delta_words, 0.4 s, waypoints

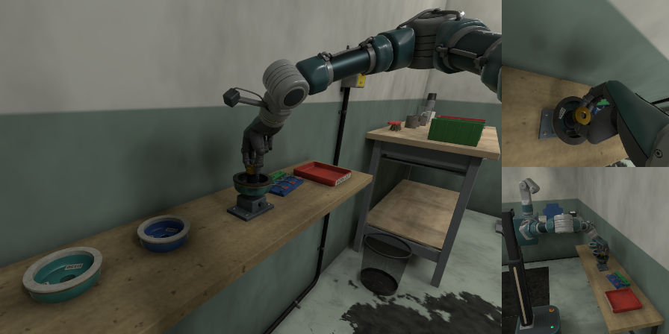R 18 196 610, 1 100 0, -35 1 94, 27, tips 15 25 124, 24 68 125, 6 67 124, -10 40 59, -21 40 54. Base. Camera 1165, 2 31 95, 100 -5 0

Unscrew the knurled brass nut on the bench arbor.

R down 2 away 1 tipnear 1 ccw 42 close 14t500517496i499493498m500495498r499502498l500501498 B500500500
